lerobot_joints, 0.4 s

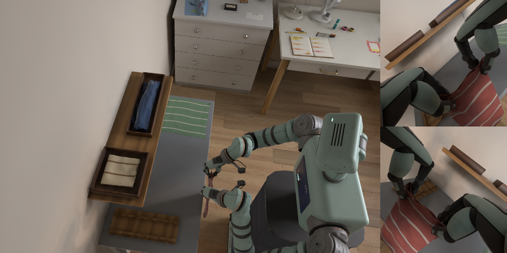R joints 40 16 -24 130 67 -133 93, 445 -51 987, 8 22 -97, 98 15 12, 0, tips 14 26 104, 19 38 104, 3 38 105. L joints 42 14 -25 128 66 -132 91, 448 34 989, 7 -22 -97, -97 20 -12, 0, tips 14 -25 104, 17 -36 103, 4 -37 105. Torso joints 245. Base. Camera 515 457 2111, 3 -55 -83, -99 -11 4
{"right_j1.pos": 40.3, "right_j2.pos": 16.2, "right_j3.pos": -24.2, "right_j4.pos": 129.9, "right_j5.pos": 66.9, "right_j6.pos": -133.4, "right_j7.pos": 93.4, "right_grip.pos": 0, "right_thumb_x.pos": 13.9, "right_thumb_y.pos": 25.8, "right_thumb_z.pos": 104.2, "right_index_x.pos": 18.8, "right_index_y.pos": 38.1, "right_index_z.pos": 103.7, "right_middle_x.pos": 3.1, "right_middle_y.pos": 38.2, "right_middle_z.pos": 105.1, "left_j1.pos": 41.8, "left_j2.pos": 14.3, "left_j3.pos": -25.2, "left_j4.pos": 127.7, "left_j5.pos": 65.8, "left_j6.pos": -131.8, "left_j7.pos": 91.1, "left_grip.pos": 0, "left_thumb_x.pos": 13.9, "left_thumb_y.pos": -24.5, "left_thumb_z.pos": 104.2, "left_index_x.pos": 16.6, "left_index_y.pos": -36.4, "left_index_z.pos": 103.4, "left_middle_x.pos": 3.7, "left_middle_y.pos": -36.9, "left_middle_z.pos": 104.9, "t1.pos": 245.2, "forward.pos": 0.0, "left.pos": 0.0, "turn_left.pos": 0.0}

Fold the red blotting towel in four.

{"right_j1.pos": 39.5, "right_j2.pos": 19.7, "right_j3.pos": -25.6, "right_j4.pos": 124.3, "right_j5.pos": 53.4, "right_j6.pos": -113.5, "right_j7.pos": 80.7, "right_grip.pos": 0, "right_thumb_x.pos": 13.9, "right_thumb_y.pos": 38.6, "right_thumb_z.pos": 100.4, "right_index_x.pos": 16.7, "right_index_y.pos": 30.6, "right_index_z.pos": 100.8, "right_middle_x.pos": 4.0, "right_middle_y.pos": 33.0, "right_middle_z.pos": 102.8, "left_j1.pos": 40.3, "left_j2.pos": 16.2, "left_j3.pos": -25.8, "left_j4.pos": 122.2, "left_j5.pos": 52.2, "left_j6.pos": -113.0, "left_j7.pos": 77.6, "left_grip.pos": 1, "left_thumb_x.pos": 14.0, "left_thumb_y.pos": -39.3, "left_thumb_z.pos": 99.6, "left_index_x.pos": 16.0, "left_index_y.pos": -28.3, "left_index_z.pos": 100.0, "left_middle_x.pos": 3.6, "left_middle_y.pos": -33.0, "left_middle_z.pos": 102.9, "t1.pos": 245.4, "forward.pos": 0.1, "left.pos": -0.2, "turn_left.pos": 0.0}
